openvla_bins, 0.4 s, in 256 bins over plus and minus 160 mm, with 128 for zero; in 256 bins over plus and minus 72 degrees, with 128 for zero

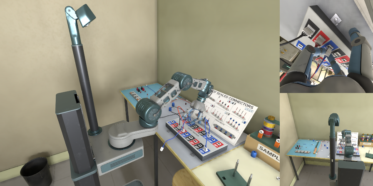R 379 204 1122, -35 92 19, 40 33 -85, 12, tips 0 -15 157, 97 0 156, 0 16 158, -97 0 156. Base. Camera 731, -5 -91 -40

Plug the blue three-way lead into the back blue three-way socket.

135 125 130 130 128 129 0 128 128 128 128 128 128 128 128 128 128 128 128 128 128 128
